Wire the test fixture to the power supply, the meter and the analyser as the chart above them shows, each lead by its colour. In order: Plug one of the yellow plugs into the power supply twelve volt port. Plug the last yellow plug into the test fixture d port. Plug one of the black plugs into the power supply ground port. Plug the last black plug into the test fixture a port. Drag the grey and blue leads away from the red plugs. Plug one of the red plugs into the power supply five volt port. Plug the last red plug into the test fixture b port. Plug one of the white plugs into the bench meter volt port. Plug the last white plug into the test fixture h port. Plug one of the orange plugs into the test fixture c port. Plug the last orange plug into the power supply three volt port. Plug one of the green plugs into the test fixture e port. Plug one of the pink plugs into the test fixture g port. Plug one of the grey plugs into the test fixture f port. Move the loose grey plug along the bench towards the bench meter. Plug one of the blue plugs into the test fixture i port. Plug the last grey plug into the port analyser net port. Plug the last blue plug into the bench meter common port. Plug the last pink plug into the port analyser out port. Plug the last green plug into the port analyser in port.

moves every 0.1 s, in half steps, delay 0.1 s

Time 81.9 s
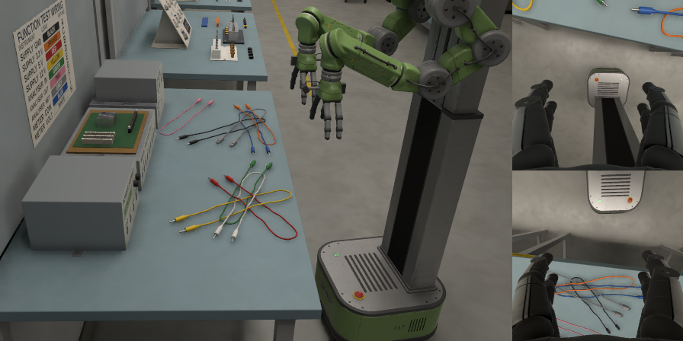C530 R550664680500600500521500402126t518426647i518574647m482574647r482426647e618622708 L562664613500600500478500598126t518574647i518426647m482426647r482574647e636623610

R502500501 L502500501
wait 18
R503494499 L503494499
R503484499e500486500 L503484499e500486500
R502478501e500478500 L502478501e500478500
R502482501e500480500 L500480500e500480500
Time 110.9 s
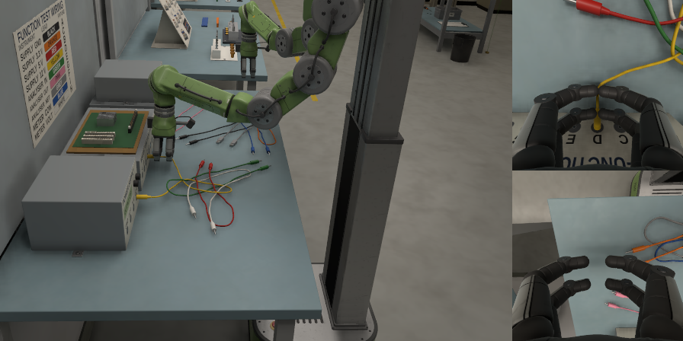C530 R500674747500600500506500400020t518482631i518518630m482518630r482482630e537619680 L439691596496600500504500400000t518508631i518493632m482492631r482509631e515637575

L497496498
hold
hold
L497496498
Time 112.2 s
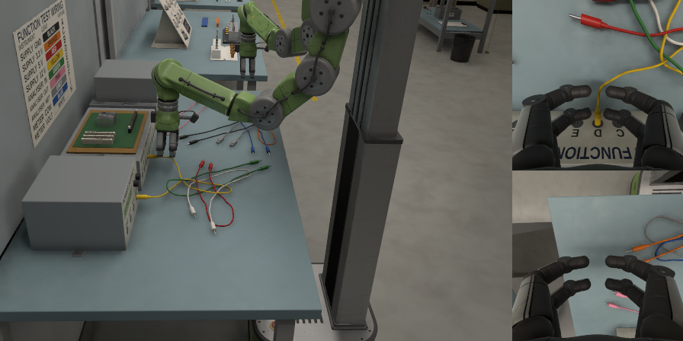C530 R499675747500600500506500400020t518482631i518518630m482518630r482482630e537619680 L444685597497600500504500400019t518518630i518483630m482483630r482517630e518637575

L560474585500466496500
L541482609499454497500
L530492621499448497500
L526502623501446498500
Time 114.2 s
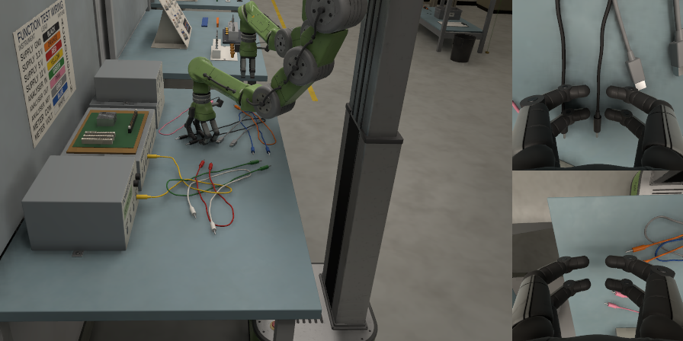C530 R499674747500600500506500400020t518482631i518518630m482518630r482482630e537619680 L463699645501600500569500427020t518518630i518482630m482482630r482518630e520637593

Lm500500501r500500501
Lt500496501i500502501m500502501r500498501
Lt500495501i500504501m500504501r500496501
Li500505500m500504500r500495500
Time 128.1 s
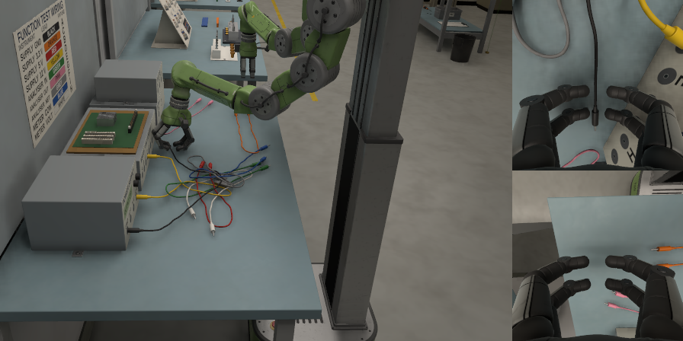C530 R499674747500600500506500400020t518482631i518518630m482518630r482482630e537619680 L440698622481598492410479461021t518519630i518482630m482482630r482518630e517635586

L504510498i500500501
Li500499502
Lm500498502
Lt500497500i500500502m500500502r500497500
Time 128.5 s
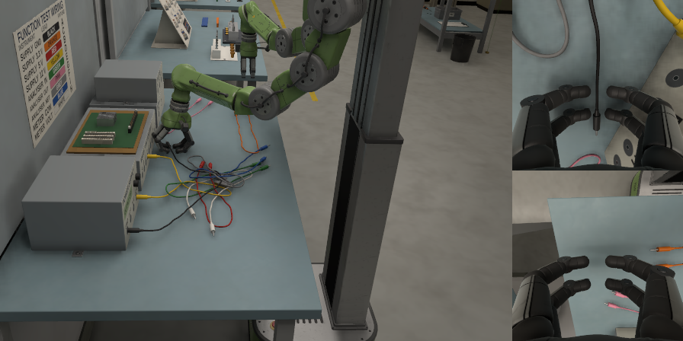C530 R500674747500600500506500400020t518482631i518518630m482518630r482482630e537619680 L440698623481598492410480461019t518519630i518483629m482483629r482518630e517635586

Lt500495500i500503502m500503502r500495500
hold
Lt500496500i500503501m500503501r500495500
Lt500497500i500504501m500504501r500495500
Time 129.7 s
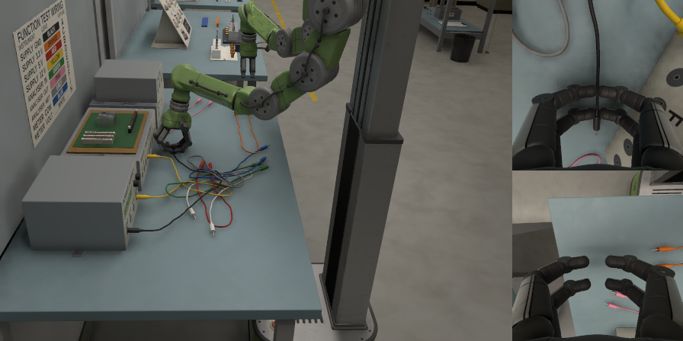C530 R499674747500600500506500400020t518482631i518518630m482518630r482482630e537619680 L440698623481598492410480461000t518506631i518492631m482489630r482511631e517635586

L503502495t500497497i500506497m500505498r500494497
L503500495t500488491i500518487m500518489r500482488
L502500497500500500500t500481483i500528475m500527479r500473478
L504496498t500480483i500529474m500527478r500473478
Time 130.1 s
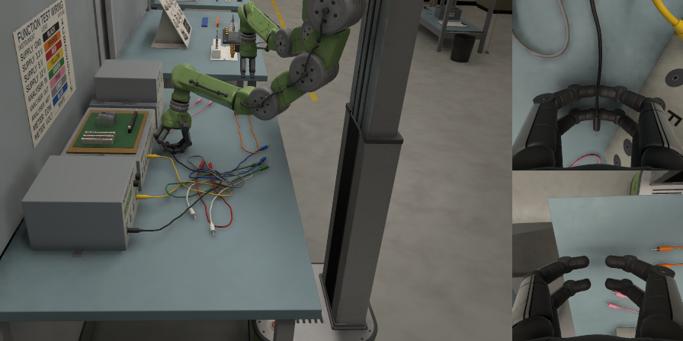C530 R499675747500600500507500400020t518482631i518518630m482518630r482482630e537619680 L440698623482598492410480461000t518506631i518493631m482491629r482508629e517635586

L513486498m500527478r500473477
L523474500t500481484i500528476m500525480r500474479
L532466500t500484488i500524482m500521486r500478485
L532466500t500488491i500519487m500516490r500483490
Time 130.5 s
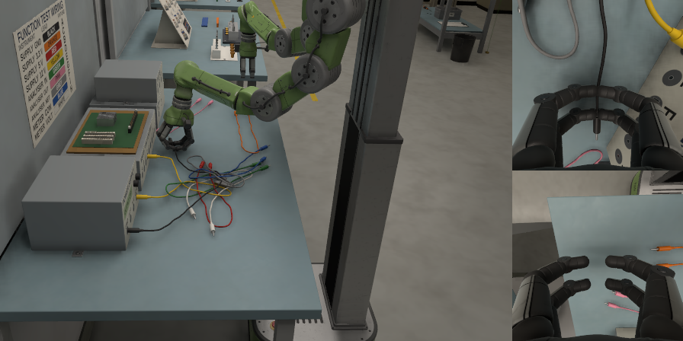C530 R499674747500600500506500400020t518482631i518518630m482518630r482482630e537619680 L444694623481598492410480461000t518506631i518493631m482492629r482508629e520636585

L522478499t500486490i500521485m500518488r500481488
Lt500484487i500524481m500521484r500479484
Lt500482485i500526478m500524481r500476481
Lt500480483i500529475m500526478r500473478
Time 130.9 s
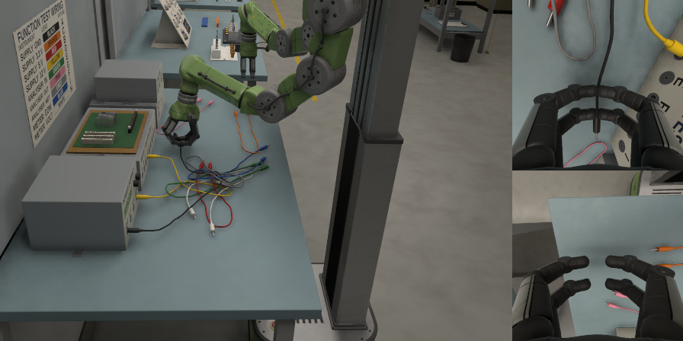C530 R499674747500600500506500400020t518482631i518518630m482518630r482482630e537619680 L446691623481598492410480461000t518506631i518493631m482491630r482508630e522636585

Lt500478481i500531472m500529476r500471475
hold
L504494498
L504478493500496500500
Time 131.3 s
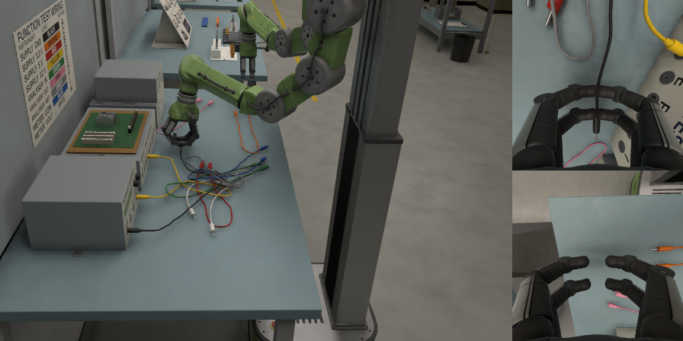C530 R499674747500600500506500400020t518482631i518518630m482518630r482482630e537619680 L446691623481598492410480461000t518505631i518493631m482491630r482507630e522636585

L505458482501488498500
L512442451501470494500
L518438420499450490500
L523450396499434486500
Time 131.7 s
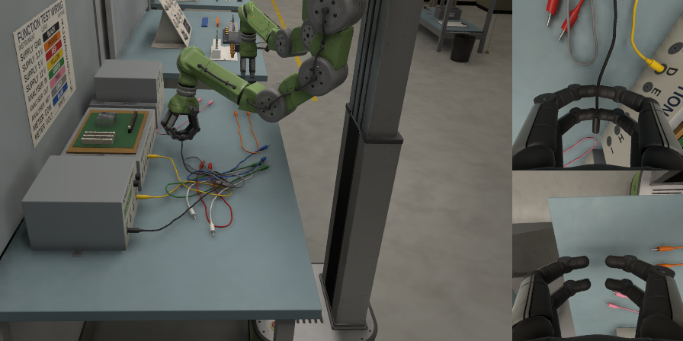C530 R499675747500600500506500400020t518482631i518518630m482518630r482482630e537619680 L448680614487599489419483444000t518505631i518493631m482491630r482507630e522634582

L525470383502426485500
L526488379504422484500
L525500380504420484500
L523512384506422485500
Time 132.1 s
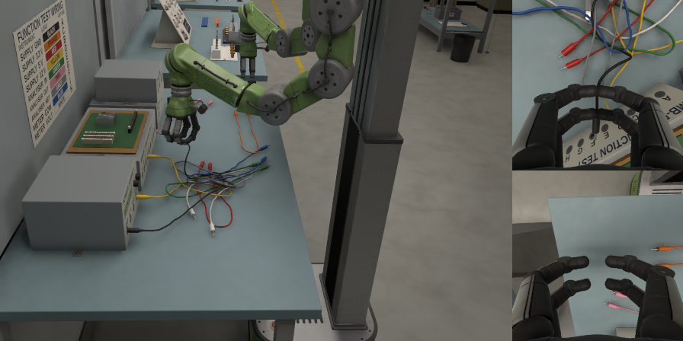C530 R499674747500600500506500400020t518482631i518518630m482518630r482482630e537619680 L454677590503599490458492410000t518505631i518493631m482491630r482507630e523633574

L520526389507426488500
L505542406508440491500
L489550427506454494500t501480482i500530474m500528477r500473477
L470542455502472497500t501483486i500526480m500523483r500477483
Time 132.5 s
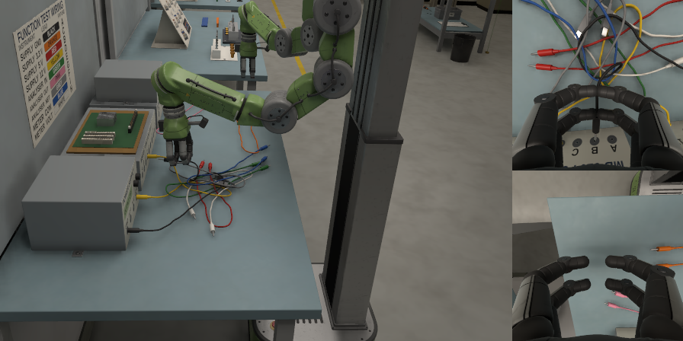C530 R499674747500600500506500400020t518482631i518518630m482518630r482482630e537619680 L455683572513599499498499400000t518505631i518493631m482491630r482507630e523636567

L463528481501488498500t500481484i500528477m500526480r500475480
L473514494t500479482i500530473m500528477r500472477
L491504499499500502500t500478481i500531471m500529475r500471475
Lt500480482i500530473m500528477r500473477
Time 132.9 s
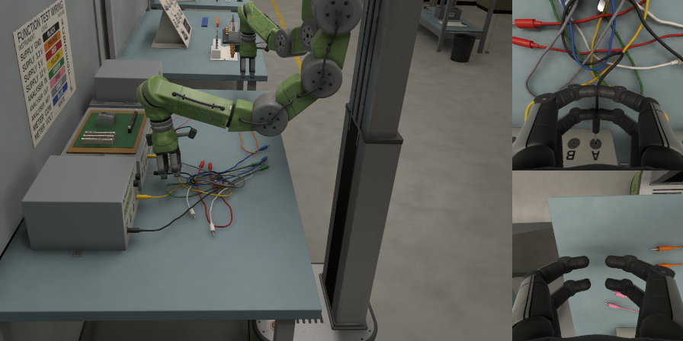C530 R499675747500600500507500400020t518482631i518518630m482518630r482482630e537619680 L449689568514599501507500400000t518505631i518493631m482491630r482507630e517637565

L504496500t500483486i500526480m500523483r500477483
Lt500486490i500521485m500519488r500482488
Lt500489492i500518489m500515491r500485491
hold
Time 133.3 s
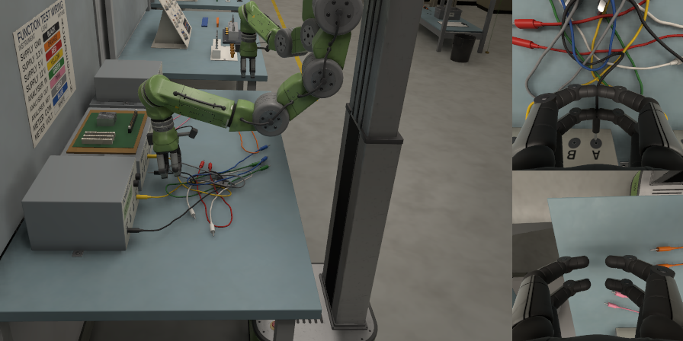C530 R499674747500600500506500400020t518482631i518518630m482518630r482482630e537619680 L449688568514599500507499400000t518505632i518493632m482491630r482507630e517637565

Li500518488
hold
hold
hold
hold
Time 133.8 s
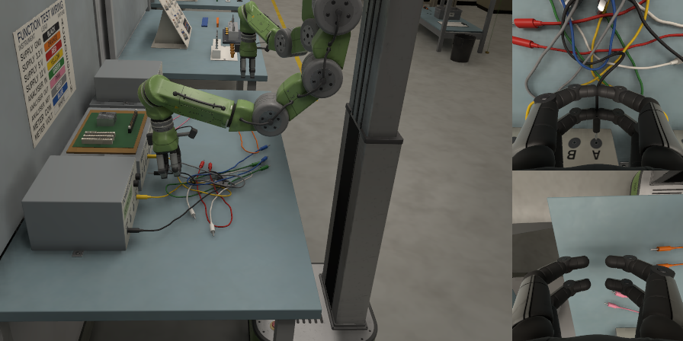C530 R499674747500600500506500400020t518482631i518518630m482518630r482482630e537619680 L449688569514599500507499400000t518505632i518493632m482491630r482507630e517637566

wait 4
L492504498
L483508497501500503500
L479508497
L481506496
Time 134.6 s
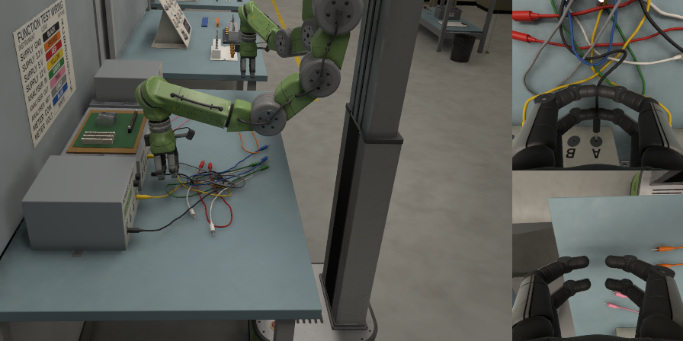C530 R499674747500600500506500400020t518482631i518518630m482518630r482482630e537619680 L447690568513599500507500400000t518505632i518493632m482491630r482507630e516637565

L486502497
L489498499
hold
Lt500486489i500521484m500518487r500482487
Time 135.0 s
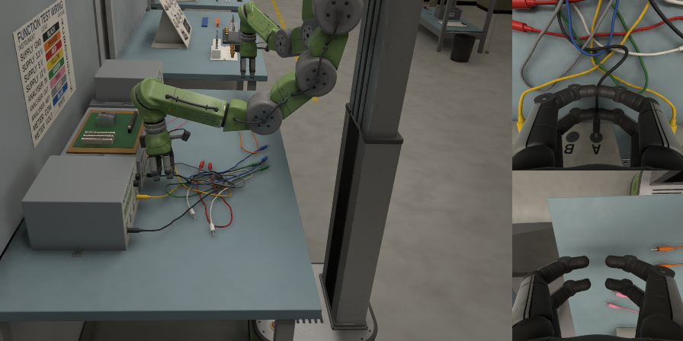C530 R500674747500600500506500400020t518482631i518518630m482518630r482482630e537619680 L444690568513599501507500400000t518505632i518493632m482491630r482507630e513636565

Lt500484488i500524482m500521485r500479485
Lt500482485i500526479m500524482r500476482
Lt501480483i500529475m500526479r500474478
Lt501479481i500531472m500529476r500472475
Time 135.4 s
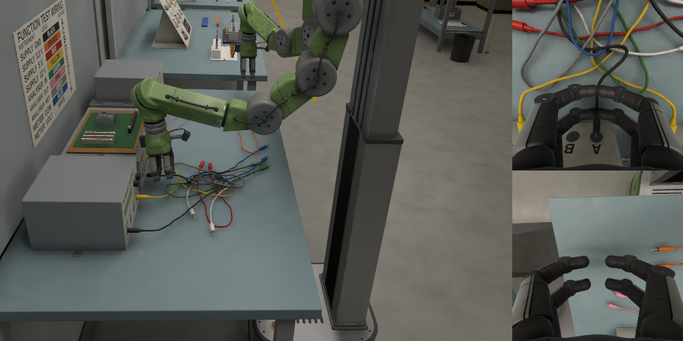C530 R499674747500600500506500400020t518482631i518518630m482518630r482482630e537619680 L444690568513599501507500400000t518505632i518493632m482491630r482507630e513636565

Lt500478480i500532470m500530474r500471474
hold
hold
L490496497
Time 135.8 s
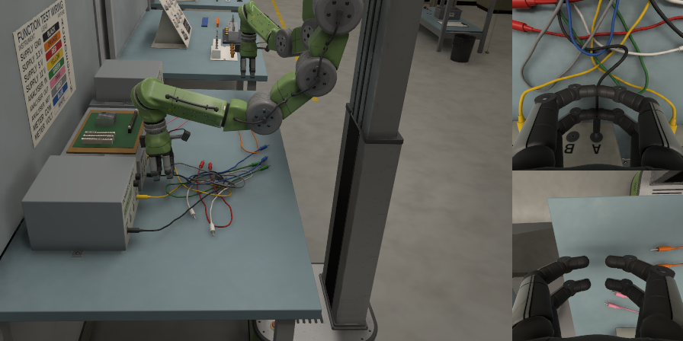C530 R499674747500600500506500400020t518482631i518518630m482518630r482482630e537619680 L444690568513599501507500400000t518505632i518493632m482492630r482507630e513636565

L481496496
L477496496498500499500
L479496497
L479494497
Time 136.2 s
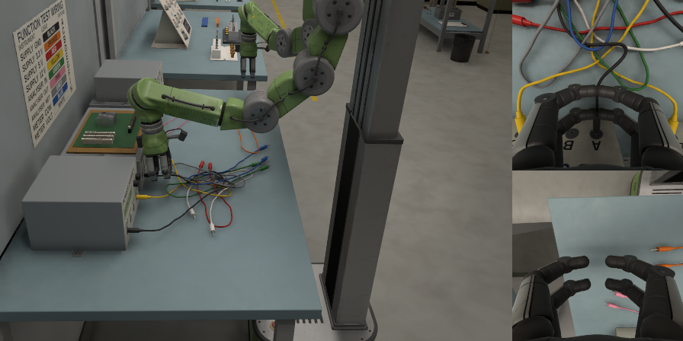C530 R500674747500600500507500400020t518482631i518518630m482518630r482482630e537619680 L442690568514599500507499400000t518505632i518493632m482492630r482507630e510634566

hold
L486496497
L490496497
L492496498
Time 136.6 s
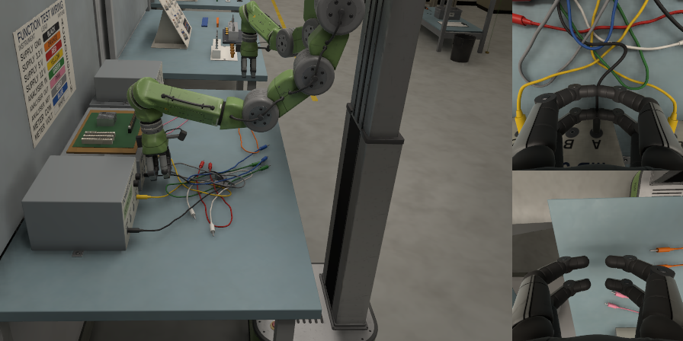C530 R500674747500600500506500400020t518482631i518518630m482518630r482482630e537619680 L442690568513599500507499400000t518505632i518493632m482492630r482507630e510635566

hold
hold
hold
hold
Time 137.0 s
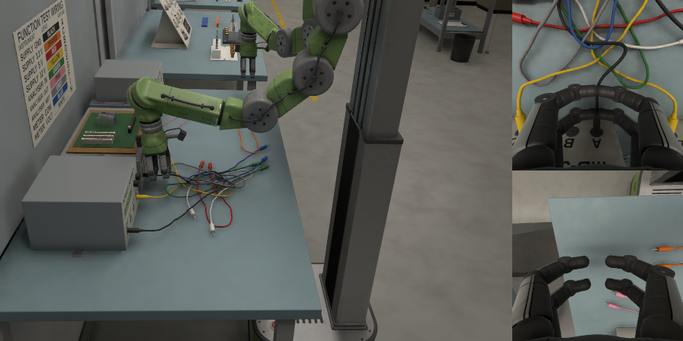C530 R500674747500600500506500400020t518482631i518518630m482518630r482482630e537619680 L442690568513599500507499400000t518505632i518493632m482492630r482507630e510635566

L486496497501500498500
L477494496
hold
hold
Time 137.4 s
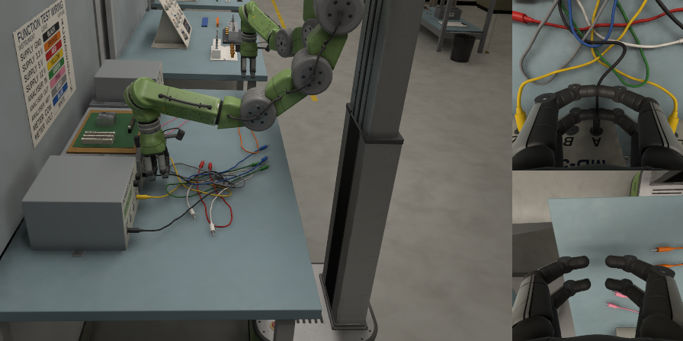C530 R500674747500600500507500400020t518482631i518518630m482518630r482482630e537619680 L441690568515599501507500400000t518505632i518493632m482492630r482507630e508633565

L490496497
L499498497
hold
hold
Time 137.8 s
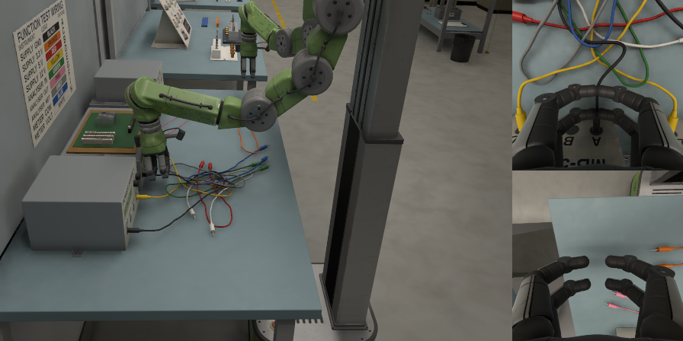C530 R499674747500600500506500400020t518482631i518518630m482518630r482482630e537619680 L441690568514599500507499400000t518505632i518493632m482492630r482508630e509634565

hold
L498498499
Li500531471m500529475
L501498498t500485486i500524480m500522483r500478483
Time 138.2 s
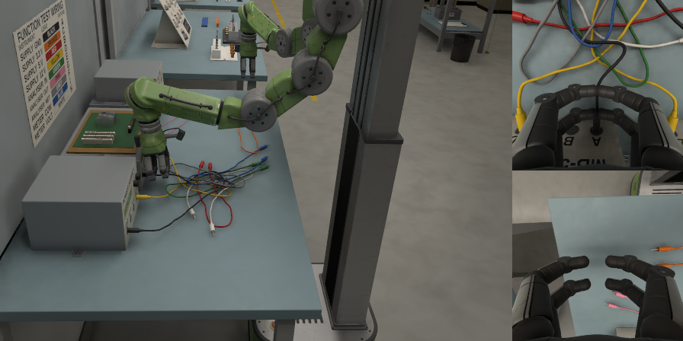C530 R499674747500600500506500400020t518482631i518518630m482518630r482482630e537619680 L441690568514599500507499400000t518505632i518493632m482492630r482507630e509634565

L505494499t500498494i500507492m500507494r500493494
L516480500501500503500t500509499i500494499m500495500r500506500
L533466503500502504500t500510499i500491499m500493500r500508500
L568462514499510513500t501510501i500490501m500493500r500509500
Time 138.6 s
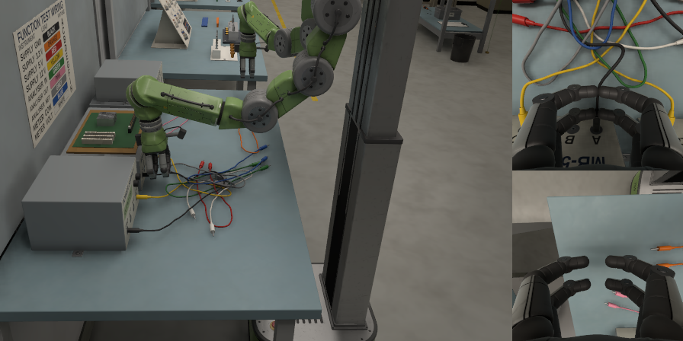C530 R499675747501600500506500400020t518482631i518518630m482518630r482482630e537619680 L443687568512599500506500400006t518512630i518490630m482489630r482511630e513635565

L594470529500524516500t500504501i500494501m500496501r500505501
L580486553498550499500t500500501i500498500r500501500
L545498574496574479500t500498500r500499500
L519508587490586469500i500501500
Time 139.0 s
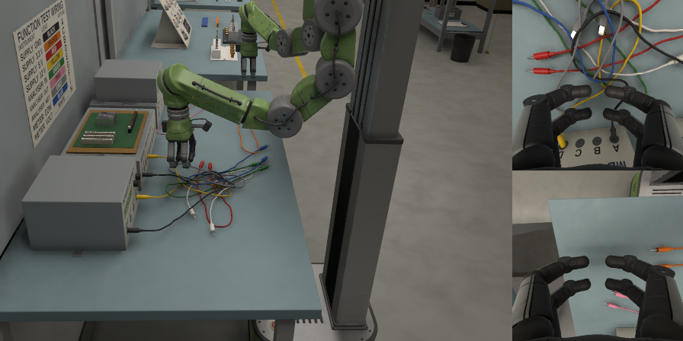C530 R500674747500600500506500400020t518482631i518518630m482518630r482482630e537619680 L458683578511599495474498404015t518515631i518484630m482485631r482515630e525636569

L510516584487582470500
L509528561490560478500
L508536530494532490500
L508528509499512497500
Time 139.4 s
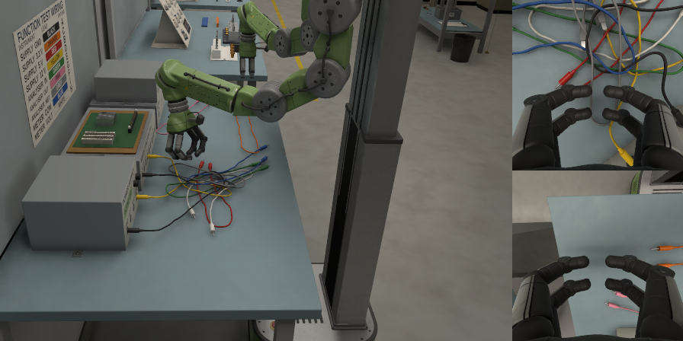C530 R499675747501600500507500400020t518482631i518518630m482518630r482482630e537619680 L460688591522595480435499424014t519515631i518485630m482485631r482515630e519632576

hold
hold
hold
L503516502500494500500
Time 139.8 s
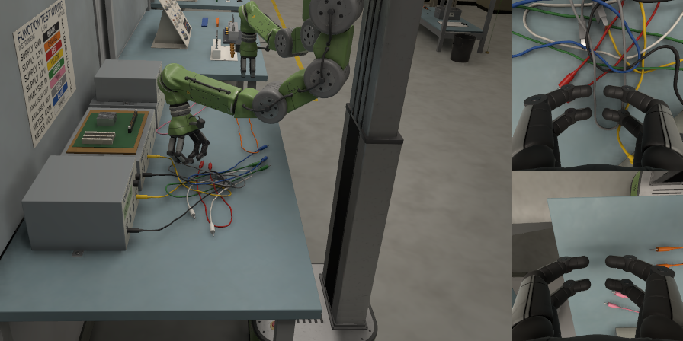C530 R500674747500600500506500400020t518482631i518518630m482518630r482482630e537619680 L460690591522596480434499425014t519515631i518485630m482485631r482515630e519633577

L506532506500488500500
L507540504500490500500
L504534500500494500500
L504520498
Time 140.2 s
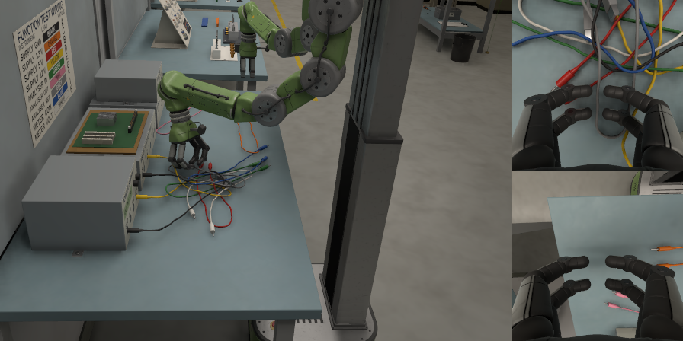C530 R499675747500600500506500400020t518482631i518518630m482518630r482482630e537619680 L461696592523595481438499421014t519515631i518485630m482485631r482515630e519635577

hold
L504506498r500501501
L504506498500500500500
Lm500499502r500501502
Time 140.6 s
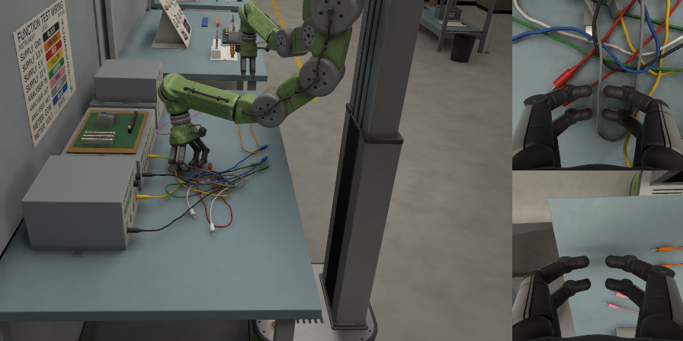C530 R499674747500600500506500400020t518482631i518518630m482518630r482482630e537619680 L461697592523596482439499421014t519515631i518485630m482486629r482514629e519636577

hold
Lt500497500i500502500m500501502r500499502
Lt500495500i500505500m500504501r500496501
hold
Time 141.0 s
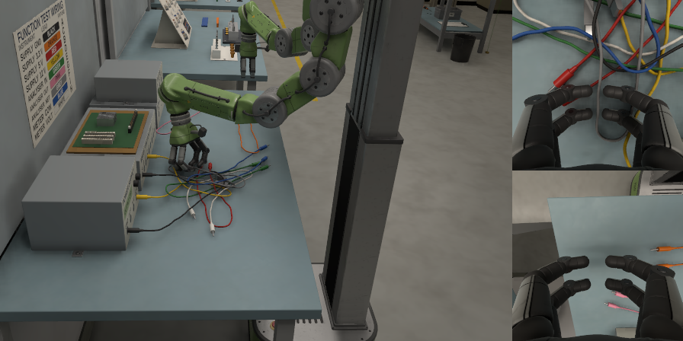C530 R499674747500600500506500400020t518482631i518518630m482518630r482482630e537619680 L461697593522596482439499421009t519512631i518487630m482487630r482513630e519636577

Lt500496500i500505500m500504501r500496501
Lt500496500i500505500m500504501r500496501
Li500505500r500496501
Lt500496500i500505500m500504501r500496501
Lt500495499i500506499m500504501r500496501
Lt500495499i500506499r500496501
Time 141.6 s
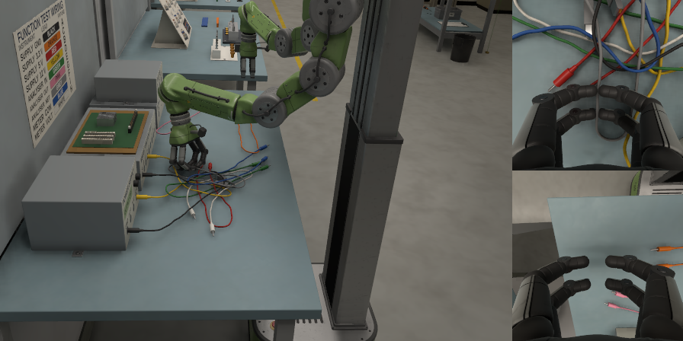C530 R499674747500600500506500400020t518482631i518518630m482518630r482482630e537619680 L461697593522596482439499421000t519507632i518492632m482492630r482508631e519636577

Lt500498498i500503498m500501500r500499500
Lt500490492i500516489m500513492r500487492
Lt500482485i500526478m500524482r500476482
Lt500477480i500532470m500530474r500470474
L505504496t500479482m500529476r500471476
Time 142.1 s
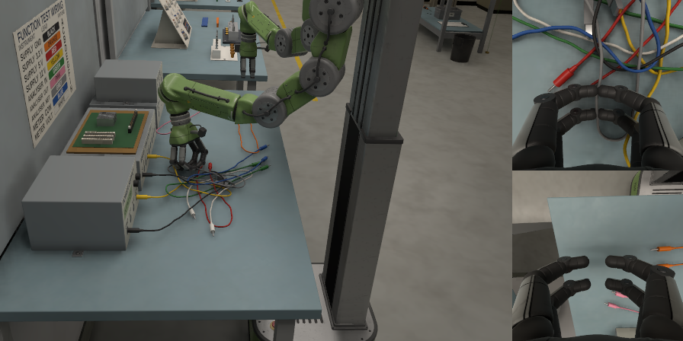C530 R499675747500600500506500400020t518482631i518518630m482518630r482482630e537619680 L461697593522596482439499421000t519505630i518493631m482493628r482506628e519636577

Lt500482485i500527477m500525481r500475481
hold
Lt500481484i500529475m500526480r500474480
hold
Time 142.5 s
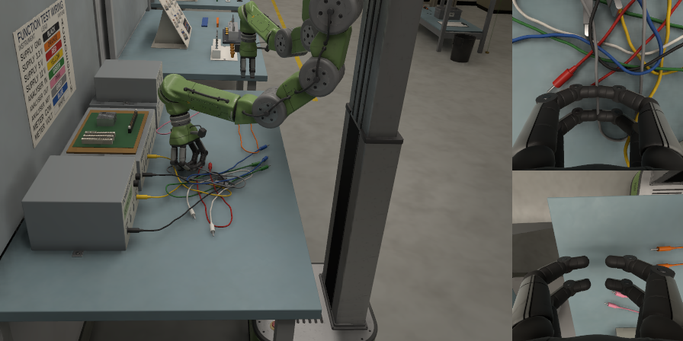C530 R499674747500600500506500400020t518482631i518518630m482518630r482482630e537619680 L461698592523596482439499421000t519504629i518495629m482495627r482505627e519636577

L505500496
L509488489
L514474480m500527479
L519456471500498500500t499482486i500528477m500525481r500475482
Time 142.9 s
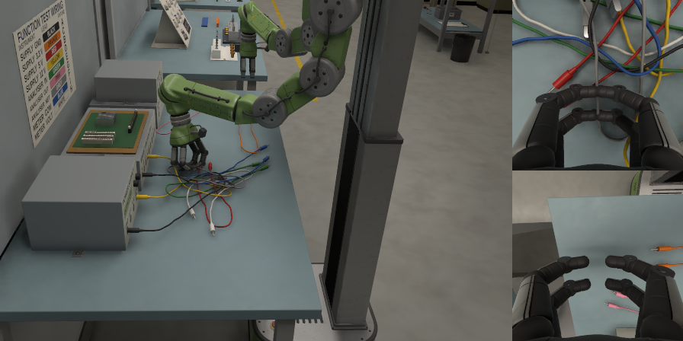C530 R499675747500600500506500400020t518482631i518518630m482518630r482482630e537619680 L462696591523596482439499421000t519504629i518495629m482494627r482505627e521636576

L525442464500494500500t499485489i500524482m500521486r500479487
L529432457500490500500t500484487i500526479m500523483r500477484
L531428453498488499500t500481484i500528475m500526480r500475481
L534430448499486497500t500480483i500529474m500527479r500473479
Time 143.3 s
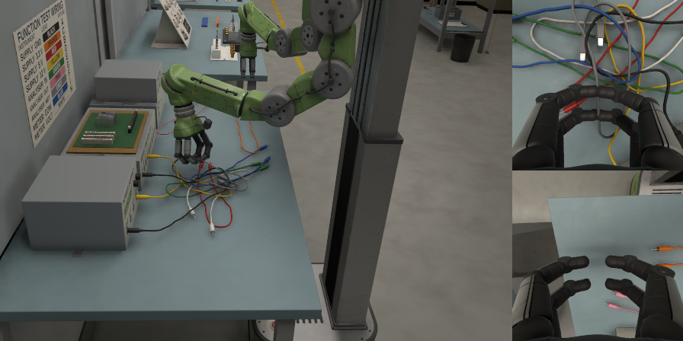C530 R499674747500600500506500400020t518482631i518518630m482518630r482482630e537619680 L466686585523596483442499419000t518504630i518495630m482494628r482505627e525632573

L536436442499482497500
L535454430499478497500
L536470421498474499500
L536480417498472499500
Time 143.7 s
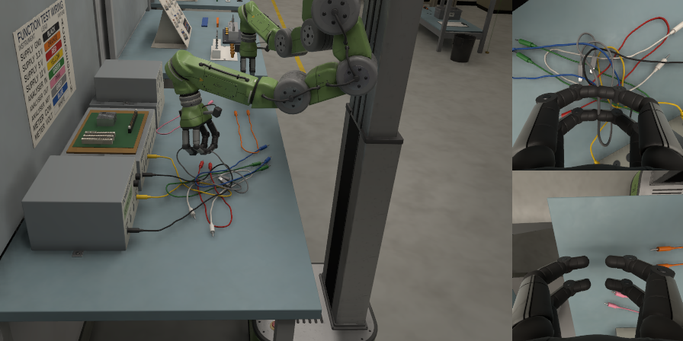C530 R499674747500600500506500400020t518482631i518518630m482518630r482482630e537619680 L474673571526596487455500411000t518504630i518495630m482494628r482505627e534620567

L534484416498470499500
Re500502500 L534488416499470497500e525476484
L534490416498472499500
L530496420498476499500
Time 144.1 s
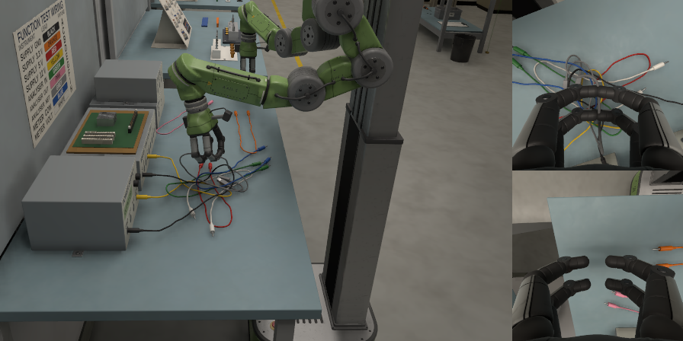C530 R499674747500600500506500400020t518482631i518518630m482518630r482482630e537619680 L481669554528596493475500403000t518504630i518495630m482494628r482505627e540616563

L519502446498484499500
L508502477t500482485i500528476m500525481r500475481
Lt500485488i500524482m500521486r500479486
Lt500488492i500519487m500516491r500484491
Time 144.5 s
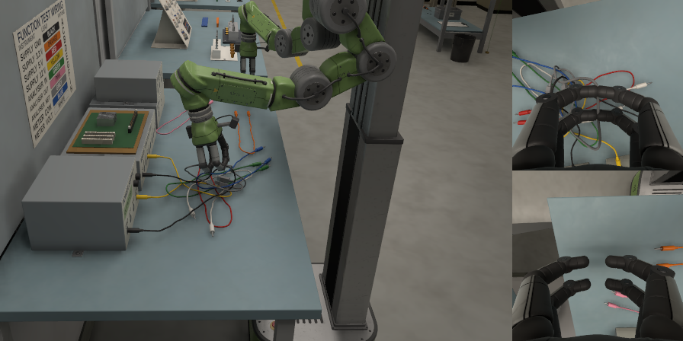C530 R499674747500600500506500400020t518482631i518518630m482518630r482482630e537619680 L484669545529596495484500401000t518504630i518495630m482494628r482505627e541616562

Lt500491494i500516490m500513494r500487494
Lm500513493
Lt500490493
hold
